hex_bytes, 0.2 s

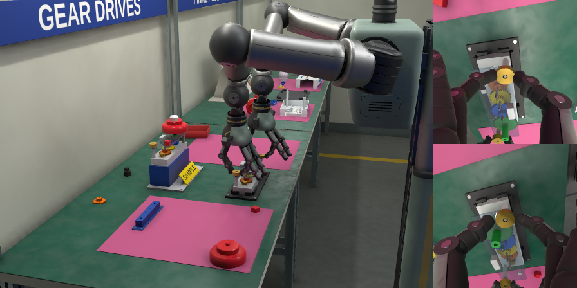R 143 559 1569, 0 100 0, 90 0 -44, 27, tips 0 -23 144, 23 91 138, 0 22 146, -23 95 136. L 56 559 1417, 1 100 0, -87 0 49, 18, tips 0 19 145, 23 -85 143, 0 -17 146, -23 -85 143. Base. Camera 642, 0 32 95, 100 1 0

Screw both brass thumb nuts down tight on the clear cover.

800800800800800800C518007F480980084C7BC80080E7FF8008237DF800800800800800800F92800800800800800800800800800800800800800800800
